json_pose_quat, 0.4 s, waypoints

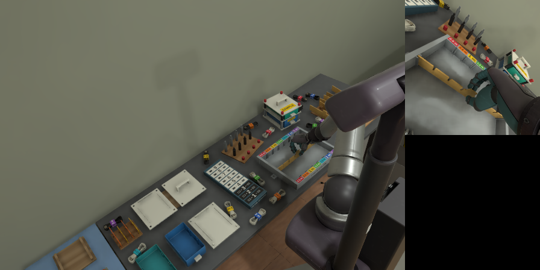R 498 -370 47, 3 -3 -100, 100 4 3, 16, tips 15 31 124, 23 63 125, 6 62 125, -10 41 61, -22 40 54. Base. Camera -220 652 1298, 63 -40 -66, -62 -77 -12
{"arm": {"position": [0.498, -0.370, 0.047], "rotation": [0.021, 0.691, 0.722, -0.003], "gripper": 0.016, "thumb": [0.015, 0.031, 0.124], "index": [0.023, 0.063, 0.125], "middle": [0.006, 0.062, 0.125], "ring": [-0.010, 0.041, 0.061], "little": [-0.022, 0.040, 0.054]}, "base": [0.000, 0.000, 0.000]}

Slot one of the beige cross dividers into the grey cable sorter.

{"arm": {"position": [0.501, -0.344, 0.100], "rotation": [0.021, 0.655, 0.756, -0.001], "gripper": 0.014, "index": [0.024, 0.062, 0.126], "middle": [0.006, 0.061, 0.125], "ring": [-0.010, 0.039, 0.065], "little": [-0.021, 0.039, 0.058]}}
